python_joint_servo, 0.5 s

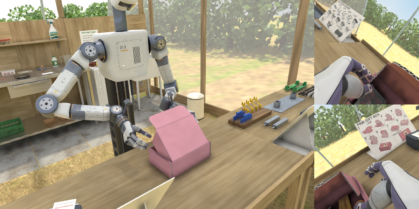R joints 18 52 -67 120 -34 -60 161, 487 -162 142, 63 59 -51, 69 -72 1, 75, tips 15 2 125, 24 92 125, 7 92 125, -10 41 66, -21 39 60. L joints -4 22 -42 110 -53 -57 149, 503 106 129, 78 -47 -40, -52 -85 0, 5, tips 15 -37 125, 24 -58 126, 6 -56 126, -10 -41 60, -21 -40 54. Torso joints 819. Base. Camera 1262 -624 669, -77 53 -36, 59 81 -7
right.servo_j([0.308, 0.911, -1.173, 2.096, -0.593, -1.050, 2.803])
right.gripper.move(0.075)
right.move_thumb(0.015, 0.002, 0.125)
right.move_index(0.024, 0.092, 0.125)
right.move_middle(0.007, 0.092, 0.125)
right.move_ring(-0.010, 0.041, 0.066)
right.move_little(-0.021, 0.039, 0.060)
left.servo_j([-0.068, 0.376, -0.732, 1.926, -0.918, -0.990, 2.597])
left.gripper.move(0.005)
left.move_thumb(0.015, -0.037, 0.125)
left.move_index(0.024, -0.058, 0.126)
left.move_middle(0.006, -0.056, 0.126)
left.move_ring(-0.010, -0.041, 0.060)
left.move_little(-0.021, -0.040, 0.054)
torso.move(0.819)
base.move(0.000, 0.000, 0.000)

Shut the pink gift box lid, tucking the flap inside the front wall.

right.servo_j([0.604, 1.165, -1.213, 2.177, -0.012, -0.774, 2.324])
right.move_thumb(0.015, 0.001, 0.124)
left.servo_j([-0.064, 0.379, -0.735, 1.924, -0.904, -0.983, 2.589])
left.gripper.move(0.000)
left.move_thumb(0.015, -0.045, 0.123)
left.move_index(0.023, -0.052, 0.124)
left.move_middle(0.006, -0.053, 0.124)
